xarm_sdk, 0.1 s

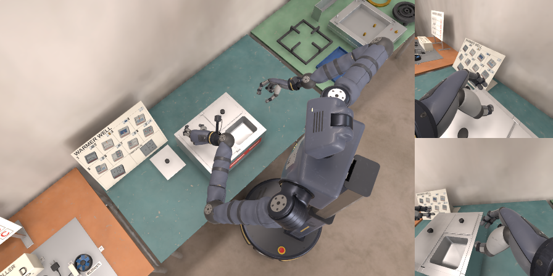R 358 -311 283, 34 69 -64, 89 -45 0, 41, tips 15 19 124, 24 75 125, 6 75 125, -10 40 66, -22 39 59. L 591 -26 257, 55 -50 -68, -74 -67 -11, 46, tips 15 -16 125, 24 -77 125, 7 -78 125, -10 -40 66, -21 -40 59. Base. Camera 157 508 1737, 22 -32 -92, -89 -46 -5
right.set_servo_cartesian([357.8, -311.4, 283.1, -179.7, -50.3, 63.2])
right.set_gripper_position(365)
right.move_thumb(15.5, 18.7, 124.2)
right.move_index(24.2, 75.0, 125.4)
right.move_middle(6.4, 74.9, 125.1)
right.move_ring(-10.0, 40.3, 66.1)
right.move_little(-21.7, 38.8, 59.5)
left.set_servo_cartesian([590.6, -26.1, 257.4, -171.1, -46.8, -54.5])
left.set_gripper_position(409)
left.move_thumb(14.9, -16.0, 124.8)
left.move_index(23.9, -76.9, 125.3)
left.move_middle(6.7, -77.5, 125.5)
left.move_ring(-9.7, -40.1, 65.8)
left.move_little(-21.4, -39.6, 59.3)
base.move(0.0, 0.0, 0.0)

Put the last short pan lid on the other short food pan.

right.set_servo_cartesian([357.7, -311.5, 282.8, -179.7, -50.2, 63.2])
right.set_gripper_position(364)
right.move_middle(6.4, 74.5, 125.0)
right.move_little(-21.4, 38.8, 59.6)
left.set_servo_cartesian([612.8, 20.2, 244.1, -173.1, -46.0, -53.5])
left.move_index(23.9, -77.0, 125.3)
left.move_ring(-9.7, -40.1, 65.9)
left.move_little(-21.2, -39.6, 59.4)
